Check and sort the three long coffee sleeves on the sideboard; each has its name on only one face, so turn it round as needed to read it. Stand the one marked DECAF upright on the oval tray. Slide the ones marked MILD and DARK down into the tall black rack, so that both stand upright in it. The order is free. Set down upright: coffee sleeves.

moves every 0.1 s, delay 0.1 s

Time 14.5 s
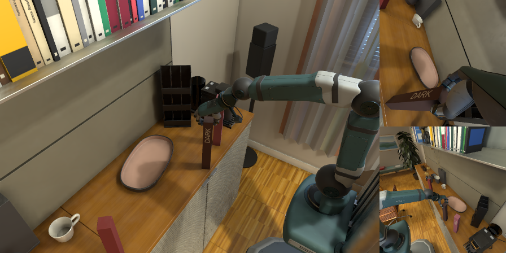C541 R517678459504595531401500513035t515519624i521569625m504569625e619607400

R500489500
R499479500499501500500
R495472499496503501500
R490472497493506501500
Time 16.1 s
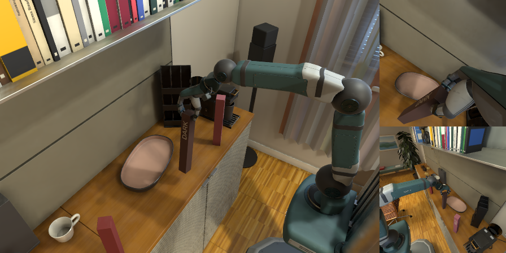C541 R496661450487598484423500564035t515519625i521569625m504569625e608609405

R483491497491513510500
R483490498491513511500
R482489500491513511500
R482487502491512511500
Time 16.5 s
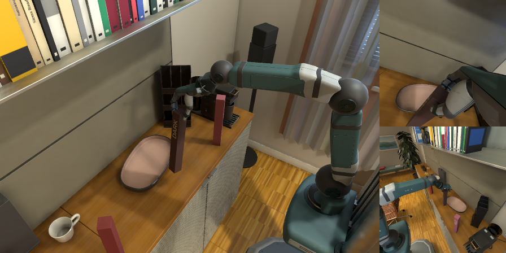C541 R488657448469592476437500578035t515519625i521569625m504569625e606609405

R482485505492512512500
R481482508492512513500
R481478513492511514500
R480474517493511514500
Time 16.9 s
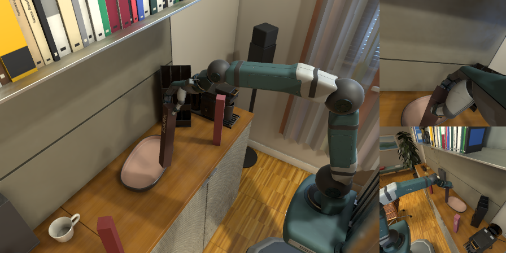C541 R479650451450582472451500587035t515519625i521569625m504569625e603610407

R481471522494511514500
R483470527494511514500
R486472529494511515500
R489474530495510516500
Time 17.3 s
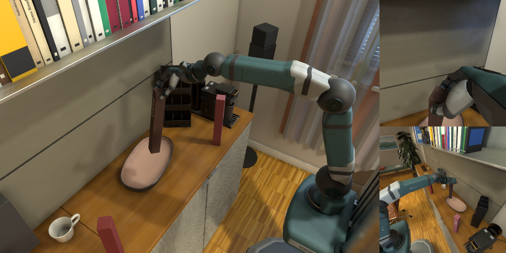C541 R471638460430567475466500594035t515519625i521569625m504569625e599611410

R493477531496510516500
R497480532496509516500
R500483533497509517500
R502485533497509517500
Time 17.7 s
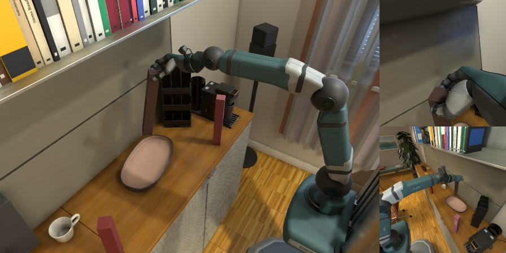C541 R467628473414548482480500598035t515519625i521569625m504569625e597612412

R504488534497508517500
R506490534498508518500
R508491535499508518500
R509492536499507518500
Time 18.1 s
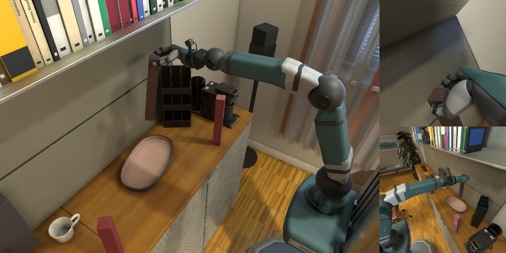C541 R468622487403524492491500600035t515519625i521569625m504569625e596613415

R509493536499506518500
R508493535499506517500
R508492534500505512500
R506492532500504506500
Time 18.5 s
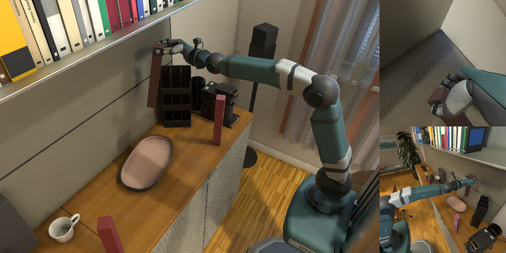C541 R471618502400500500500500600035t515519625i521569625m504569625e594616420

R504492525500503498500
R502492520500503492500
R502492516500502489500
R501493515499502489500
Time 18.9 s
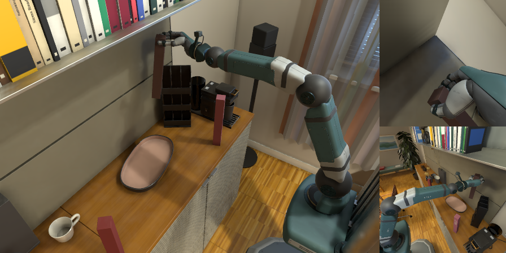C541 R472615512400505505505500600035t515519625i521569625m504569625e591618424

R500495513499501491500
R500496510500501493500
hold
hold
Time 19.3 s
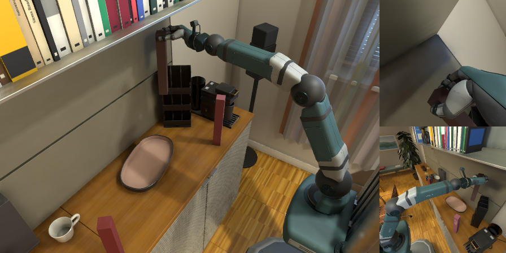C541 R472613517402517506506500600035t515519625i521569625m504569625e589620427

hold
hold
Rt502506499i500497499m500499500
Rt502510498i499494499m500498500
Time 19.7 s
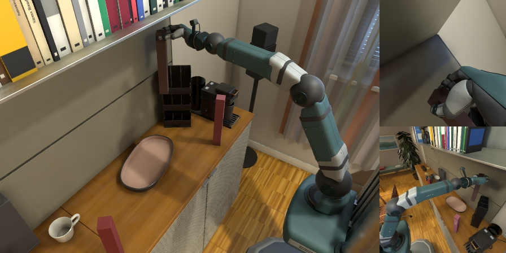C541 R472613517402517506506500600035t515519625i521569625m504569625e589620427

Rt502511498
Ri500493499
Rm500497499
hold
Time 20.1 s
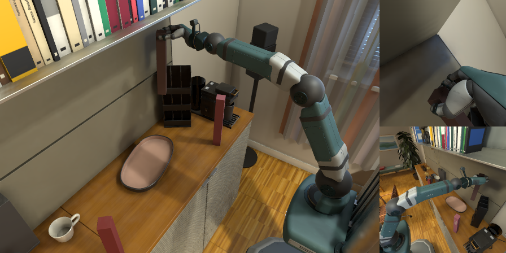C541 R472613517402517506506500600034t516521624i521569626m504569626e589620427

hold
R500499502501500499500
R500499503502500498500
R499499504504500497500
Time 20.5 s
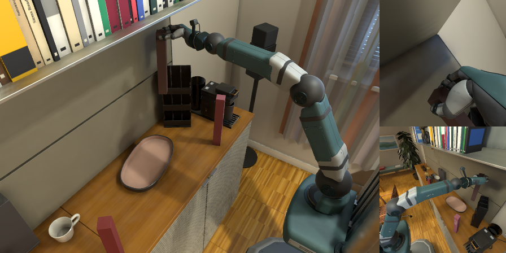C541 R472613517402518506506499600033t516521624i521569626m504569625e589620428

R499499504504500497500
R499499504503500498500
R499499503503500499500
hold
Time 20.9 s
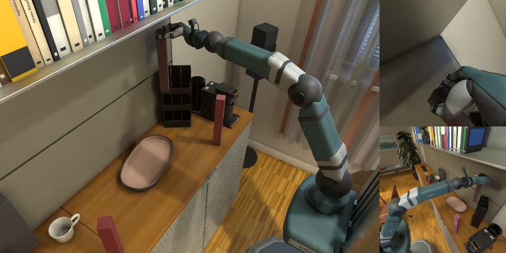C541 R472613519402521507506494600033t516521624i521569626m504569625e588621429

R500500501
hold
hold
R500500503
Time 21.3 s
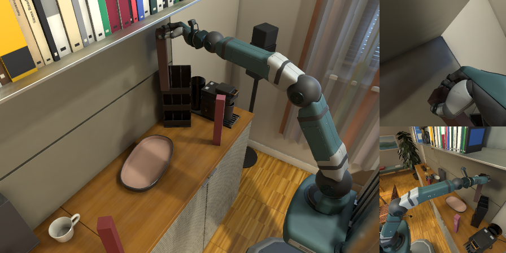C541 R472613519403521507506492600033t516521624i521569626m504569625e588621429

R500500506
R500501508500501500500
R500501509
R500500510500501500500
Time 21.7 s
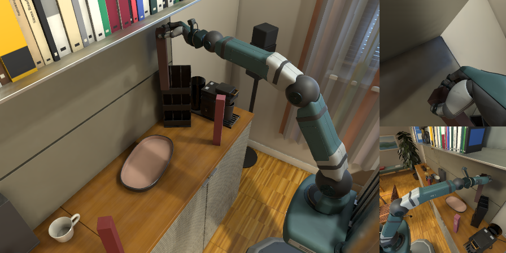C541 R472613521403521508506492600033t516521624i521569626m504569625e586623431

R501500512500501500500
R501501512500501500500
R501500510500501500500
R501500506
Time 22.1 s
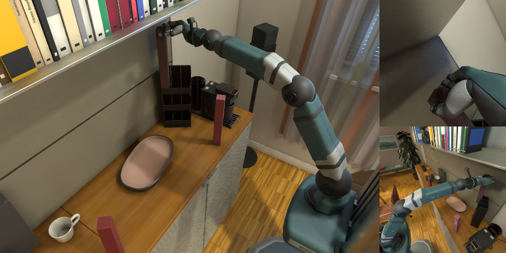C541 R472613526403521510508492599033t516521624i521569626m504569625e584625434

hold
hold
R500499500
hold
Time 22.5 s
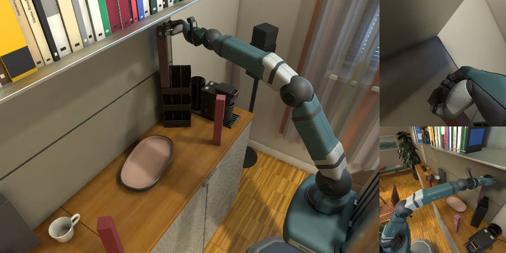C541 R472614527403521510509492599033t516521624i521569626m504569625e584626434

hold
R501500504500501500500t500509499i499493498m500497499
R501500508
R501501512500501501500
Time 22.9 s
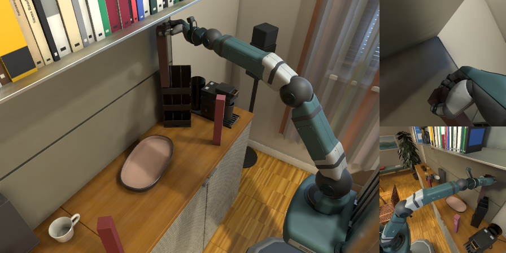C541 R472613528403521511509492599033t515520624i521569625m504569625e584626435

R501501513500502501500
R501501512
R501500509500501501500
R501500506
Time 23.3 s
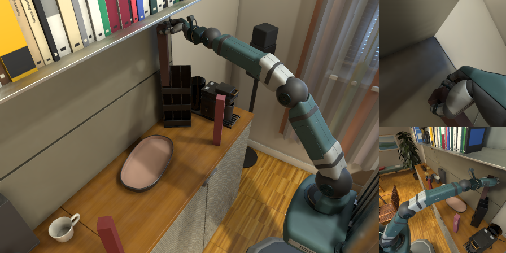C541 R472614533403521512511493599033t516520624i520569625m504569625e582629438

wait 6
R501499501
hold
hold
R501500501
Rt499510498
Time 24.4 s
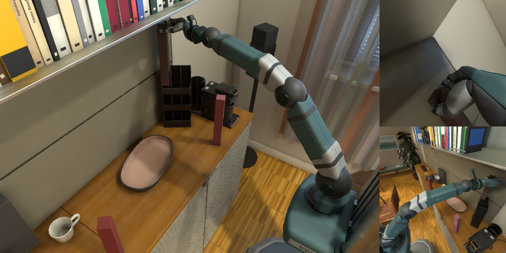C541 R472614534403520513512493599033t516520624i520569625m504568625e582630439

R501500502502500500500
R501499503
R501499503503500500500
R500500502503500500500
R500500501
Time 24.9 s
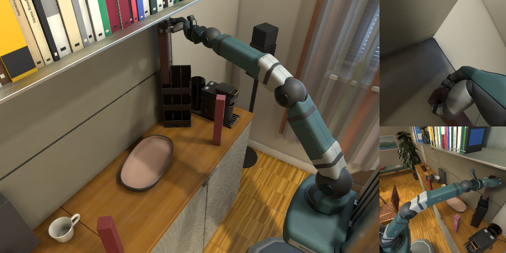C541 R472614535403520513512490599033t515521624i520569625m504569625e582630439

hold
hold
R501509499
R501518498
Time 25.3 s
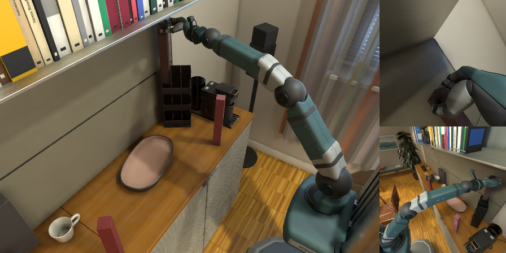C541 R472615535403520514512489599033t515521624i520569625m504569625e582629439

R500522497
R500524498
R500530499
R500535500
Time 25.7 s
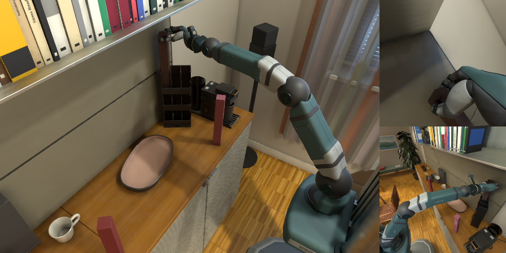C541 R473626534403519513511489599033t515521624i520569625m504569625e584627437

R500541501
R500545501
R500545502
R500542502
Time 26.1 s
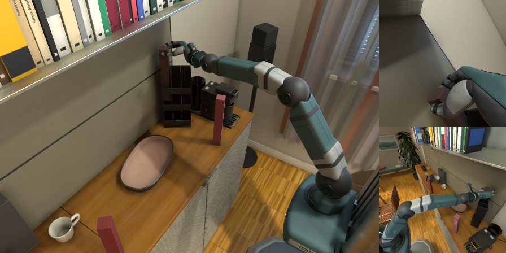C541 R472644534403519513511489599033t515521624i520569625m504569625e583628438

R500535501
R501527500
R501520500
R500516501
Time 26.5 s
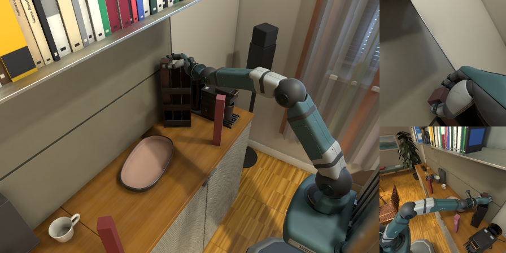C541 R472656535403519514512489599033t515521624i520569625m504569625e581630439

R500510501
hold
hold
hold
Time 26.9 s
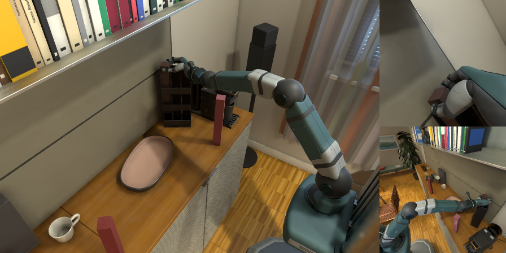C541 R472659535403520514512489599034t515520624i520569625m504569625e581631440

Rt499507499i500495499m500498500
Rt500502500i500498500m500499500
Rt500499500i500501500m500501500
Rt500497500i500503500m500503500
Rt500495500i500505500m500506500
Rt500494500i500509500m500509500
Rt500497500i500507500m500507500
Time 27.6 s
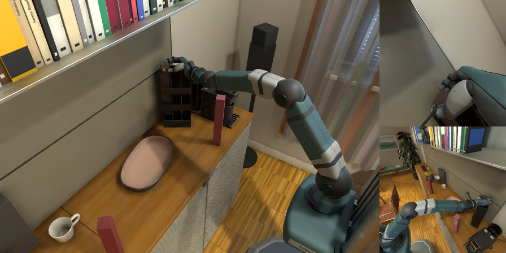C541 R472658535403520514512489599042t515516624i520573625m504573626e581631440

Ri501504500
Rt500501500
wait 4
R500500499
hold
hold
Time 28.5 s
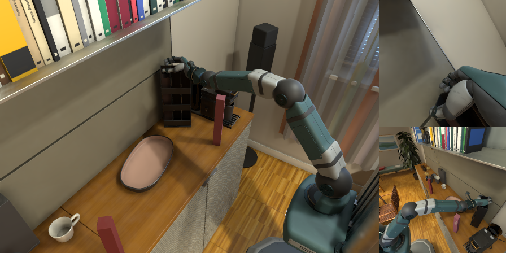C541 R472658535403520513512489599049t515515624i521579625m504579626e581631440

hold
R508492498
R517484495500501500500t500494500i500506500m500506500
R528482489499502500500t500485500i500515500m500515500
R535487483498502499500
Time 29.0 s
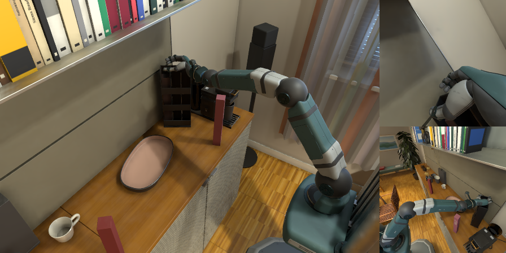C541 R477654533403519515513489599054t515512625i521581626m504582626e586626436

R541493477498502499500
R544496473498502499500
R545499471498502499500
R545502471497502498500
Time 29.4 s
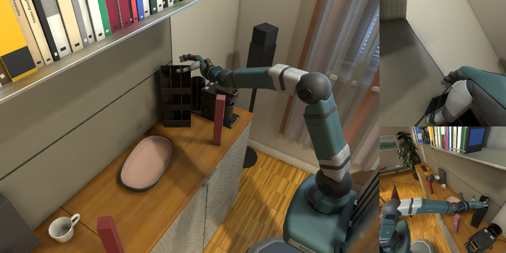C541 R495652524404521517516492598078t515500625i521593626m504593626e599615424

R545508472497503499500
R544512472497503499500
R543517472497503499500
R543519473497503500500
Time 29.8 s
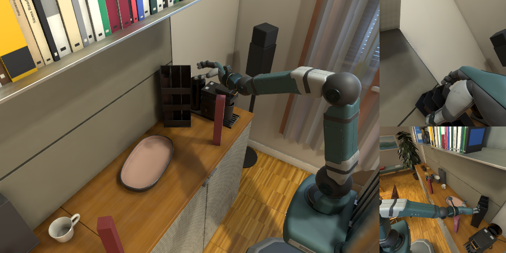C541 R514655512405523520520495598079t515500624i521593626m504593626e612609411

R543520475498504500500
R543520475498504499500
R542520476498504499500
R539519477498504500500
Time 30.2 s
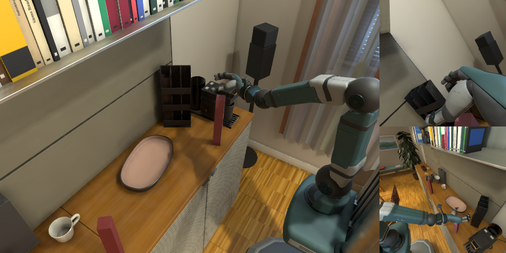C541 R532664501406524525525498597079t515500624i521593626m504593626e621607400

R531516482499503500500
R522511488499502499500
R511506494499501499500
R504502498
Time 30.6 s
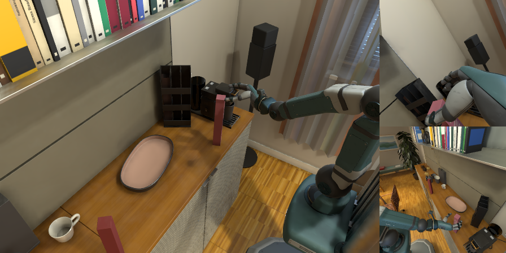C541 R544669495407524528529500596079t515500624i521593626m504593626e626607394

R501501500500500500500
R500500501
R499501501t500506500i500495500m500495500
R494505502500499500500t500510500i500490500
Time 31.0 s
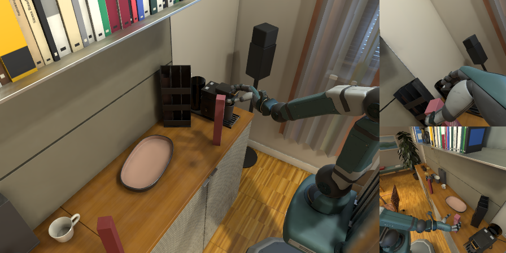C541 R544670495407524528529500596078t515500624i521593626m504593626e626607394

R488511503500498500500t500504500i500496500
R484515505500498500500t500504500i500496500m500495500
R483516505500498500500t500503500i500498500m500495500
R484514504500498500500m500499500
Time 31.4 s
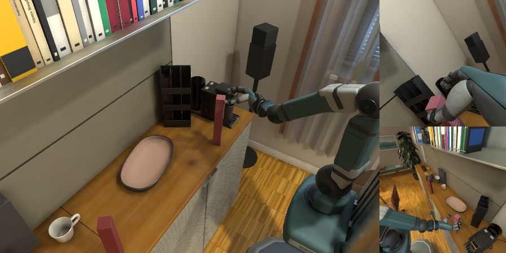C541 R539674496407524526527500596065t515507625i521586626m504587626e620607402

R487511503500498500500m500498500
R493506502t500502500i500498500m500498500
Rt500499500i499500500m500499500
Rt500504500i500497500m500499500
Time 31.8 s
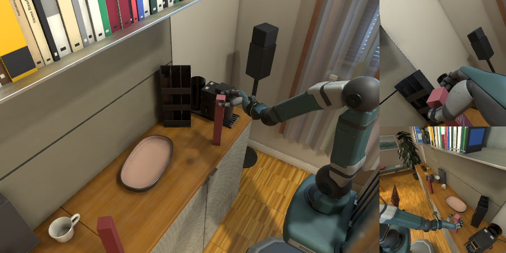C541 R535678497406524524525500597059t515510625i521584626m504584626e617608406

Rt500504500i500495500m500495500
hold
Rt500504500i500495500m500495500
Rt500504500i500495500m500494500
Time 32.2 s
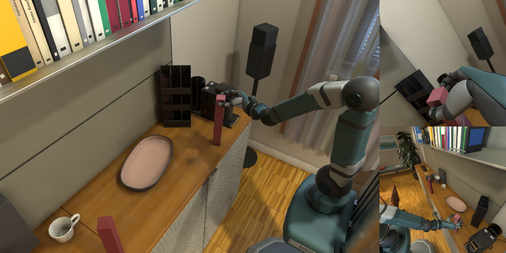C541 R535678497406524524525500597051t515513625i521579626m504580626e617608406

Rt500504500i500495500m500494500
Rt500504500i500495500m500494500
Rt500504500i500494500m500494500
Rt500504500i500494500m500494500
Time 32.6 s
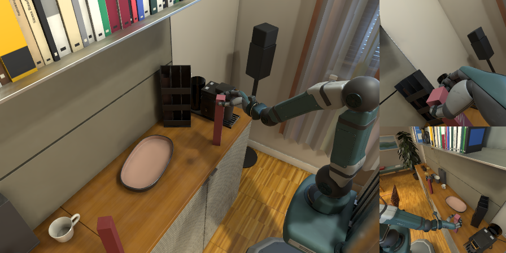C541 R535678497406524524525500597041t515518625i521573626m504573626e617608406

Rt500505500i500494500m500494500
Rt500500499i500494500m500497500
Rt500504499i500498499m500499499
Rt501509499i500496499m500498499
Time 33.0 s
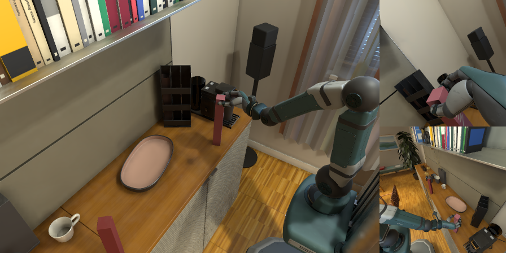C541 R535678497406524524525500597035t515518625i521568626m504569626e617608406

Rt501514498i500495498
Rt501512498m500497499
Rt501512498i500492498m500495498
hold
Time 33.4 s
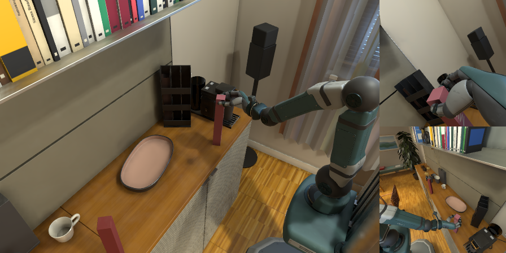C541 R535678497406524524525500597033t515521624i521569625m504569625e617608406

hold
R500498500
R500493500e500493500
R500485500e499484501
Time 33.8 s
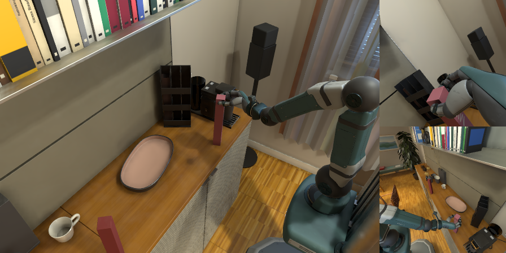C541 R535677497406524524525500597033t515520624i522568625m504569625e617607406

R500478500e500478500
R500473500e502478497
R500473500e503478497
R500475500e502478498
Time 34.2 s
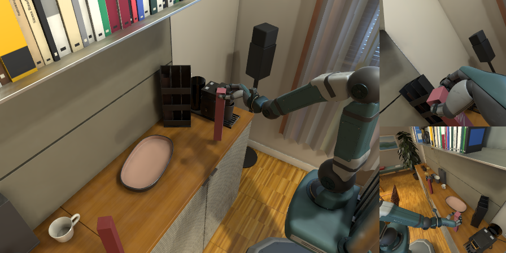C541 R535666497406524524525500597033t515520624i522568625m504569625e618598405

R500479500e500479500
R500479500e500479500
R500479500e500479500
R500480500e499479501
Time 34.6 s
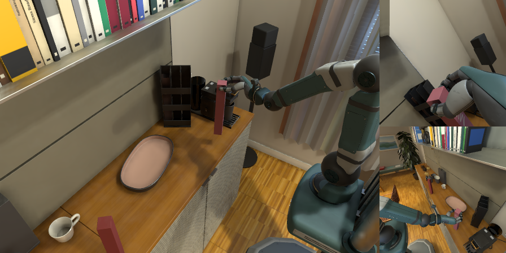C541 R535657497406524524525500597033t515520624i522568625m504569625e618589405

R500481500e499479501
R500483500e498479503
R500489500e497484504
hold
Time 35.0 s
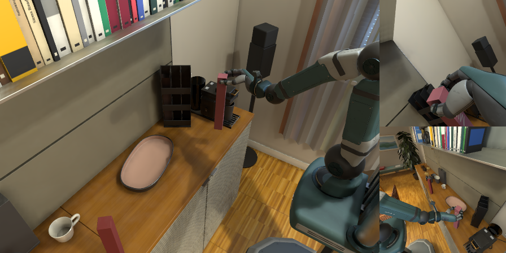C541 R535651497406524524525500597033t515520624i522568625m504569625e617581406

R500500500
hold
hold
hold
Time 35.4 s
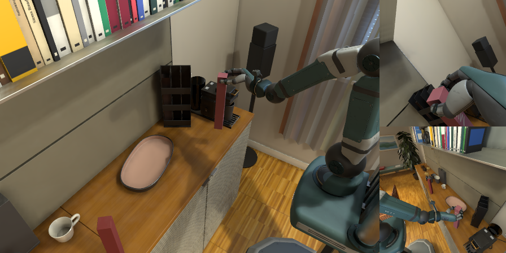C541 R535651497406524524525500597033t515520624i522568625m504569625e617580406

R500489500
R498479501
R491473502500499500500
R482472505500498500500
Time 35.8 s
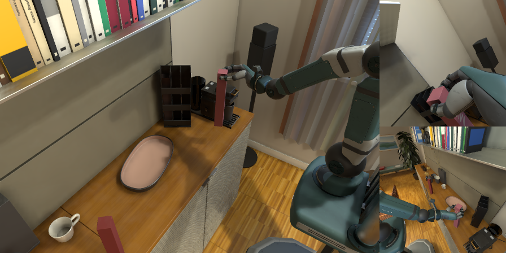C541 R533644497406524523524500597033t515520624i522568625m504569625e619580403

R470474509500496500500
R461476511501495500500
R456477512501495501500
R455477512501495501500
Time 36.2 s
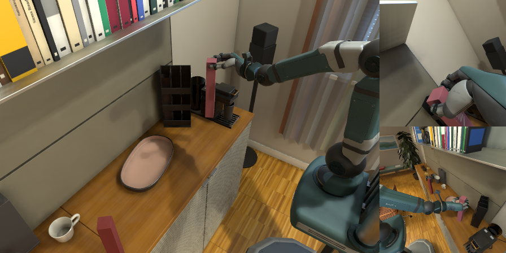C541 R518633502405524518518499598033t515520624i522568625m504569625e615581407

R455476511502495500500
R457475510502495500500
R456475509502495500500
R457475510501496500500
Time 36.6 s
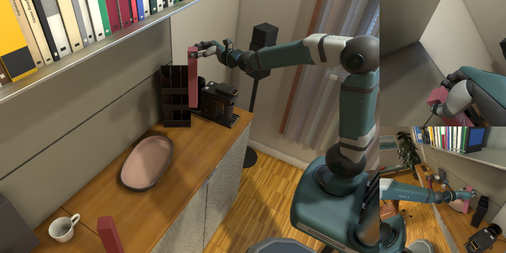C541 R500623506404524511511497599033t515520624i522568625m504569625e607583414

R460477510501496500500
R467479512
R478484518502499500500
R489488523502501500500
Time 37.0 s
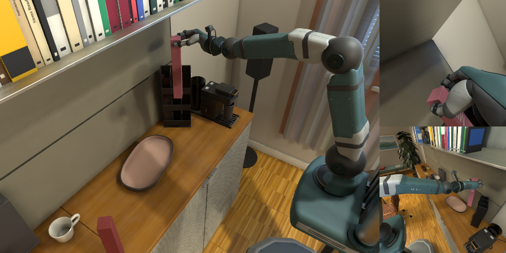C541 R485615511403524508507495600033t515520624i522568625m504569625e598586420

R497492522501502500500
R500494516501502501500
R501497509
R501499504
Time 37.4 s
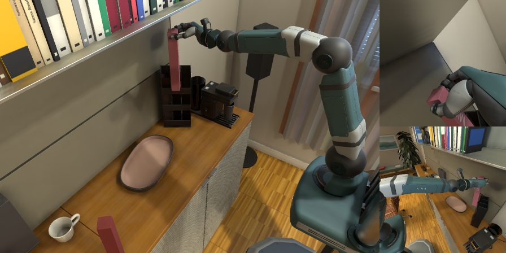C541 R484613518403524511509494599033t515520624i522568625m504569625e596588424

hold
hold
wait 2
R499501501
R497502503
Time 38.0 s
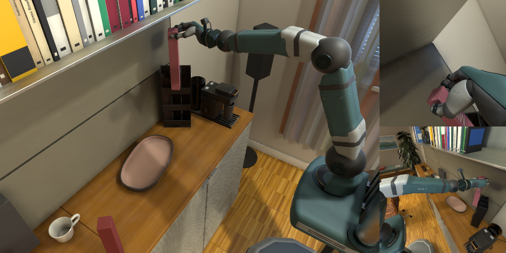C541 R484613518403524511510494599033t515520624i522568625m504569625e596589424

R497502506
R499502508500501500500
R501501510
R501500512500501500500
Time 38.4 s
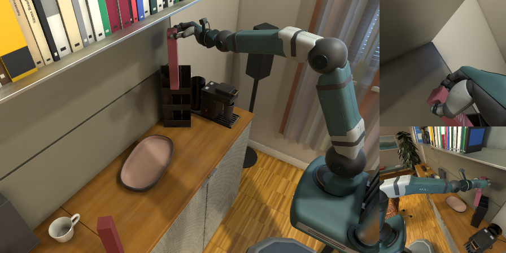C541 R484613522404524512511494599033t515520624i522568625m504569625e594590426

R501500512500501500500
R501501511500501500500m501496500
R501501507
hold
